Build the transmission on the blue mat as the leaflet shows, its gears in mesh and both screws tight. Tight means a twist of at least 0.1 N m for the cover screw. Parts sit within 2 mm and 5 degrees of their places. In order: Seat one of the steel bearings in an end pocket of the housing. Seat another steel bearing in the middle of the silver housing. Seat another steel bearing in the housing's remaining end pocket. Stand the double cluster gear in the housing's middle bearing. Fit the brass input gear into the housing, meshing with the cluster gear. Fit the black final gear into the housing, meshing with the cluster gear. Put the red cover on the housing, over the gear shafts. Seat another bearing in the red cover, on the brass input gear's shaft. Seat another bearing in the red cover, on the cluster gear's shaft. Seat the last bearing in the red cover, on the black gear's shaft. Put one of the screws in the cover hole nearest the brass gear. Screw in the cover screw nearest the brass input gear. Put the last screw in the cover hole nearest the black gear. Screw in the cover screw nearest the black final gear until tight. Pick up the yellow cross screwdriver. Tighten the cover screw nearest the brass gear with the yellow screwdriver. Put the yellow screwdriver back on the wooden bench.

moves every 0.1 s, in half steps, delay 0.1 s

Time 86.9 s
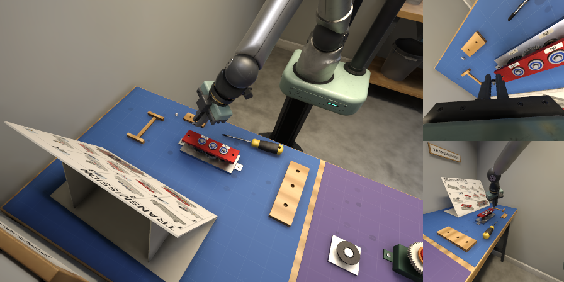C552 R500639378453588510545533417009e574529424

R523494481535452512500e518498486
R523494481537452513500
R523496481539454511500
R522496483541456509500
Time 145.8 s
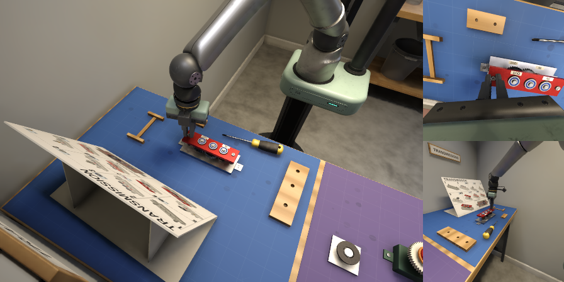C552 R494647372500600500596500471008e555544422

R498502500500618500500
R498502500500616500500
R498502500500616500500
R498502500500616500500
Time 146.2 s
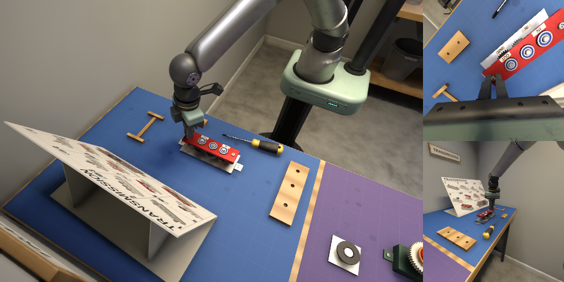C552 R494647372501600500537500407008e559544416

R498502500500616500500
R498502500500618502500
R498502500502618502500
R498502500502616500500
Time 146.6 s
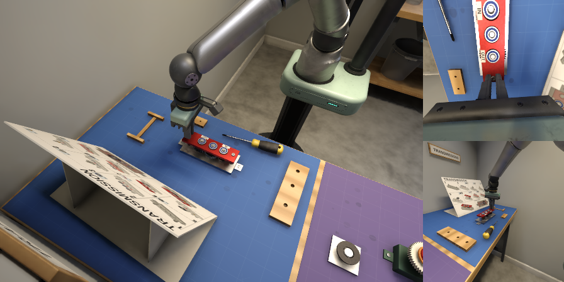C552 R494647372500600500450500413008e564545409

R498502500500616500500
R498502500500616500500
R498502500500616500500
R498502500500616500500
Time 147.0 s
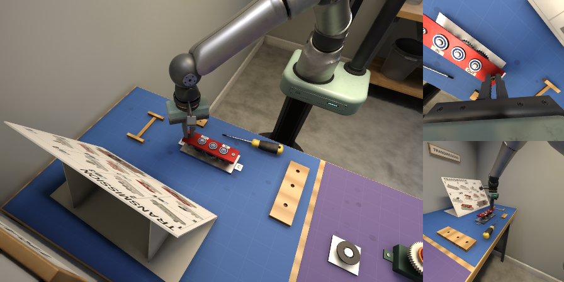C552 R494647372500600500401500484009e568548403

R498502500500608500500
R498500500500568500500
hold
hold
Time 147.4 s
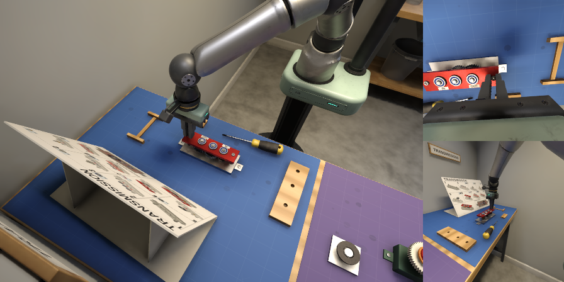C552 R493647372500600500411501546008e572551398

hold
R500500500500450500510
R500498500500400500509
R498496502500384500500
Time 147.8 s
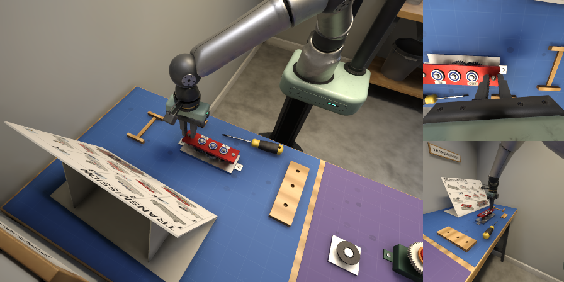C552 R494647372501600500402501522018e571550399

R500496500500382500500
R500498500500382500500
R500500500500384500500
R500500500500384500500
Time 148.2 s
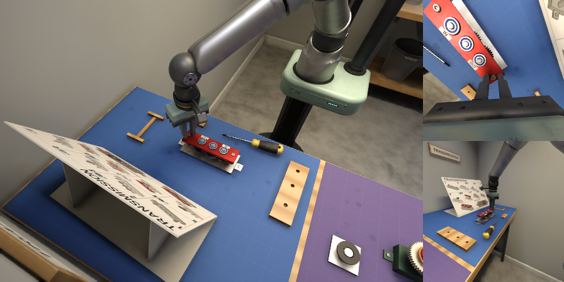C552 R493646372500600500422500437017e567547405

R500498500500382500500
R500500500500384500500
R500502500500384500500
R500500500500384500500
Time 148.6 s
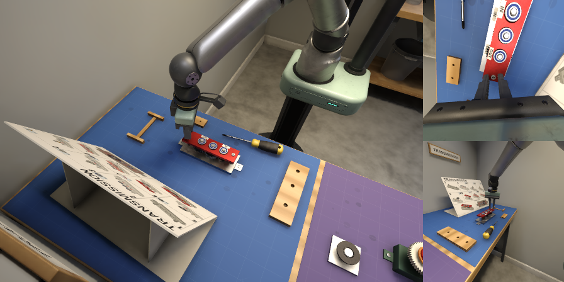C552 R493646372500600500500500400017e563544411

R500498500500384498500
R502500500500384498500
R500502500500384500500
R500500500500384500500
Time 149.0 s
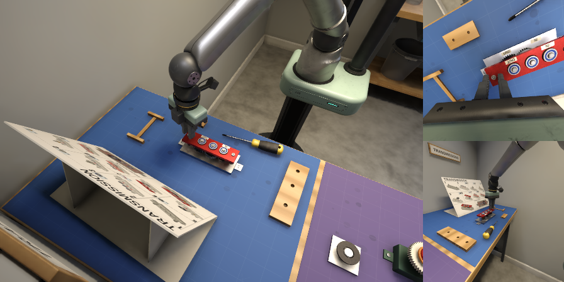C552 R493646372500600500578500438017e558544418

R500500500500384500500
R500500500500384500500
R500500500500382500500
R500502500500384500500
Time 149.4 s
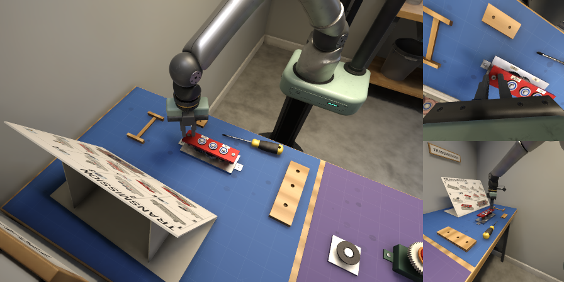C552 R493646372500600500599500511017e554544424

R500502500500384500500
R500502500500384500500
R500502500500384500500
R500504500500384500500
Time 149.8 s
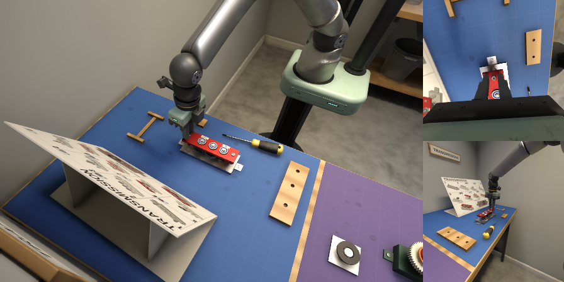C552 R493646372500600500544500590017e549545430

R500504500500400500482
R500502500500482500500
R502500500500572500500
R502500500500610500500
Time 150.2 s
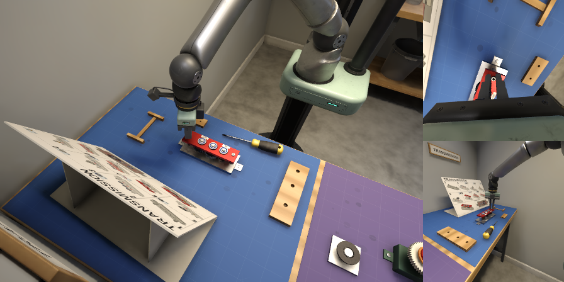C552 R493647372500600500499500600009e546547433

R502500500498616500500
R500500500500618500500
R500500498500618498500
R500500498500616500500
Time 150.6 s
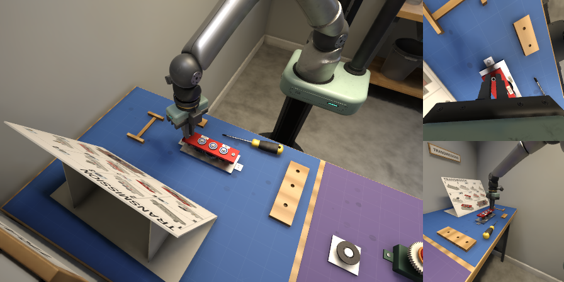C552 R493647372500600500583500556009e551545427

R500500498500616500500
R500500498500616500500
R498500498500616500500
R498500498500616500500
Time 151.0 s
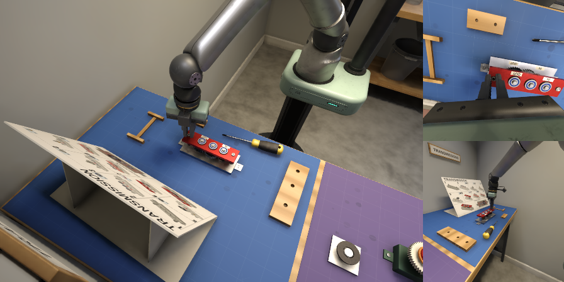C552 R494647372500600500598500482009e555544421

R498500498500616500500
R498500498500616502500
R498500498500616502500
R498500500500618500500
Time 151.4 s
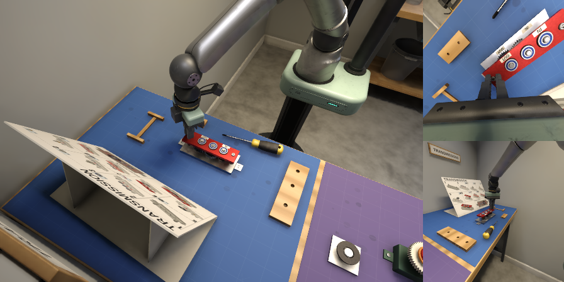C552 R494647372500600500537500407009e560544415

R498500500500618500500
R498500500500616500500
R498500500502616500500
R498500502502616500500
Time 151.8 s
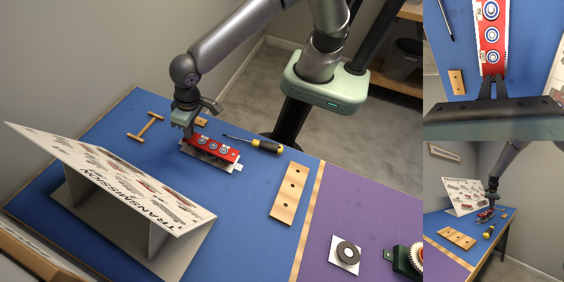C552 R494647372501600499451500413009e564545409

R498500502502616502500
R498500502502616502500
R498500502500616500500
R498500502500616500500
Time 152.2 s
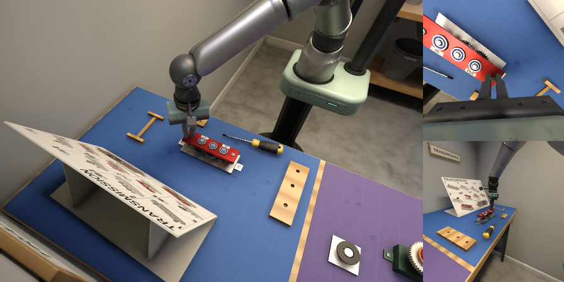C552 R494647372500600500401500484009e569548402

R500500502502610500500
R500500502502568500500
hold
hold
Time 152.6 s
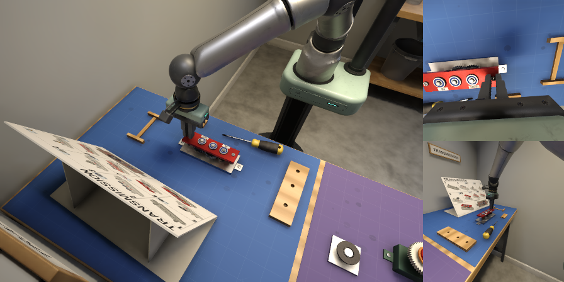C552 R493647372500600500411500546009e572551397

hold
R500498502500450500510
R500496502500400500508
R500494502500384500500
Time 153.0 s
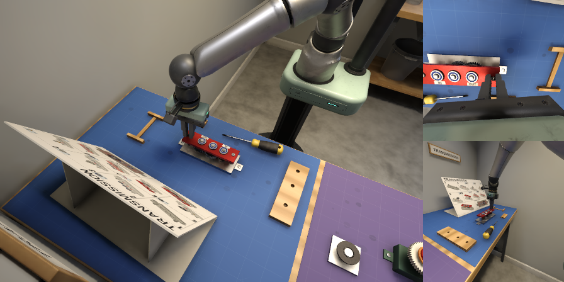C552 R493647372500600500402500521018e571550398

R500494498500384500500
R500498498500384500500
R500500500500384500500
R500500500500384500500
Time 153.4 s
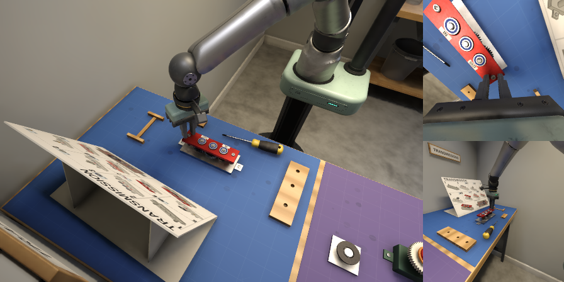C552 R493646372500600500416500446017e567547405

R500498500500384500500
R500500500500384500500
R500500500500384500500
R500500500500384500500
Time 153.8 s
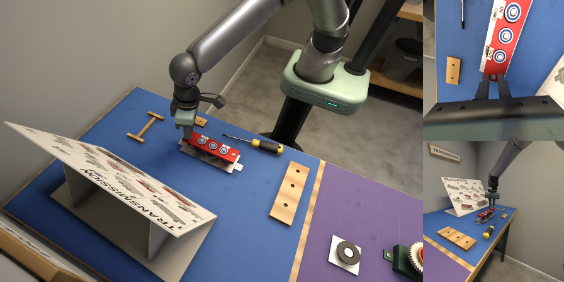C552 R493646372500600500500500400017e563545411

R500500500500384500500
R500500500500382500500
R500500500500384500500
R500500500500384498500
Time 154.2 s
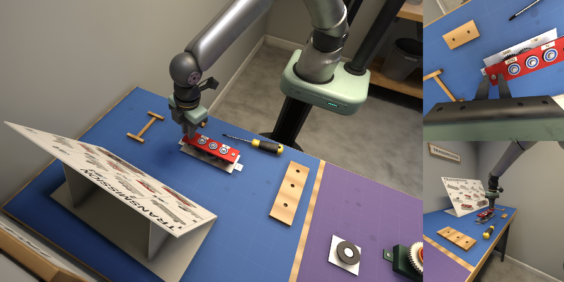C552 R493646372500600500578500438017e559543417

R500500500500384498500
R500502500500384500500
R502500500500384500500
R500500500500384500500
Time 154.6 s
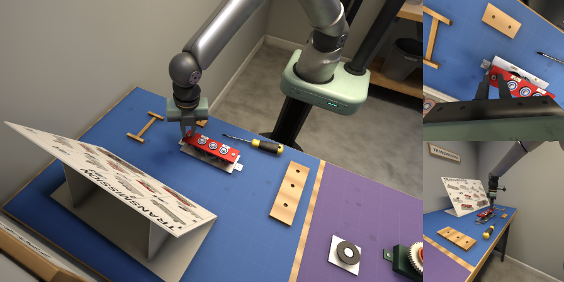C552 R493646372500600500597500522017e554544423

R500502500500384500500
R500504500498384500500
R500504500498384500500
R500504502500382500500
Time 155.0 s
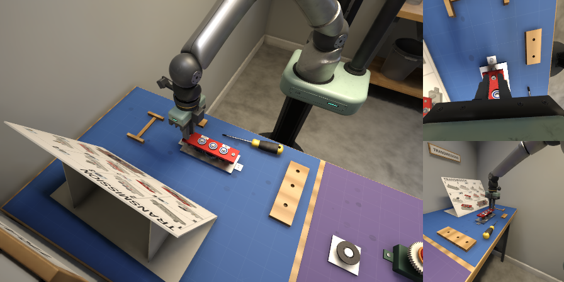C552 R493647372500600500544500590017e549545429

R500504500500400500483
R500502500500484500500
R500500500500572500500
R502500498500610500500e517490480
